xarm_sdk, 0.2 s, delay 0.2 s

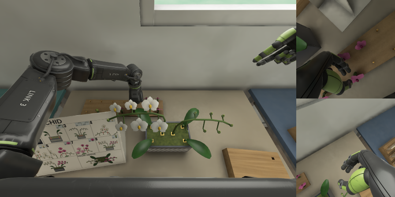R 431 -367 435, -2 55 -83, 44 -74 -50, 25, tips 15 27 124, 23 67 125, 6 67 125, -10 40 66, -21 39 60. L 526 81 84, 53 0 -85, 85 -1 53, 16, tips 15 -31 124, 24 -62 126, 7 -62 125, -10 -40 66, -22 -39 59. Base. Head 0 54. Camera 96 -2 683, 58 0 -81, 0 -100 0
right.set_servo_cartesian([430.9, -366.6, 435.0, -149.0, -13.5, 22.8])
right.set_gripper_position(217)
right.move_thumb(15.2, 27.2, 124.4)
right.move_index(23.3, 66.8, 125.3)
right.move_middle(6.0, 66.7, 125.1)
right.move_ring(-10.1, 40.5, 66.3)
right.move_little(-21.3, 39.3, 59.6)
left.set_servo_cartesian([525.9, 81.5, 84.0, 147.8, -0.2, 89.3])
left.set_gripper_position(139)
left.move_thumb(14.6, -31.3, 124.2)
left.move_index(24.1, -61.8, 125.6)
left.move_middle(6.6, -62.2, 125.3)
left.move_ring(-9.7, -40.3, 65.7)
left.move_little(-21.6, -39.3, 59.1)
base.move(0.0, 0.0, 0.0)
head.move(0.1, 54.3)

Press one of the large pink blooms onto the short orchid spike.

right.set_servo_cartesian([430.9, -366.5, 435.0, -149.0, -13.5, 22.8])
right.set_gripper_position(219)
right.move_thumb(15.2, 26.8, 123.9)
right.move_index(23.2, 67.1, 125.3)
right.move_middle(6.0, 65.9, 124.9)
right.move_ring(-10.2, 40.6, 66.5)
right.move_little(-21.0, 38.8, 58.9)
left.set_servo_cartesian([539.6, 80.1, 62.1, 148.0, -0.1, 89.2])
left.set_gripper_position(140)
left.move_thumb(14.3, -30.6, 124.1)
left.move_index(23.7, -62.5, 124.7)
left.move_middle(6.6, -62.4, 125.4)
left.move_ring(-9.7, -40.4, 65.1)
left.move_little(-21.4, -39.3, 58.4)
base.move(0.1, 0.0, 0.0)
